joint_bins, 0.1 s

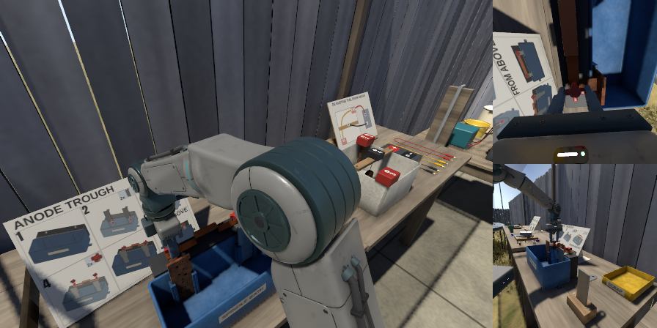R joints -42 22 9 96 -4 63 102, 388 376 160, -1 -1 -100, -77 -64 1, 37. Torso joints 432. Base. Camera 13 156 657, 84 6 -53, 7 -100 0

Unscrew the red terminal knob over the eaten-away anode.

133 128 134 128 126 128 99 0 128 128 128 128
